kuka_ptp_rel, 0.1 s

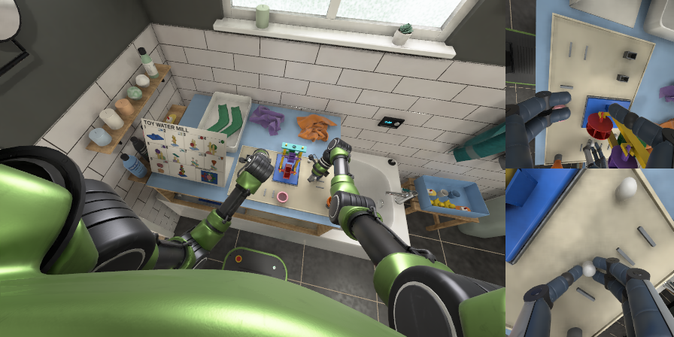R joints 3 32 43 22 -102 39, 593 -216 27, 7 -6 -100, 73 -67 9, 13, tips 0 -18 146, 12 13 146, -12 10 147. L joints -28 -4 113 -28 -67 -146, 498 71 175, 17 3 -98, 98 9 18, 48, tips 0 33 130, 12 -32 131, -12 -32 131. Torso joints 821. Base. Camera 97 14 929, 47 10 -88, 21 -98 0

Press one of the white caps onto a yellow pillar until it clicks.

R: PTP_REL {A1 0.02, A2 -1.57, A3 3.90, A4 0.57, A5 -1.60, A6 1.12}
R: GRIP(10.1)
R: SET_thumb({thumb_x 0.0, thumb_y -2.2, thumb_z -0.3})
R: SET_index({index_x 0.0, index_y -1.6, index_z 0.0})
R: SET_middle({middle_x 0.0, middle_y 2.2, middle_z 0.1})
L: PTP_REL {A1 -0.02, A2 -0.08, A3 0.11, A4 -0.01, A5 -0.01, A6 0.01}
L: GRIP(47.4)
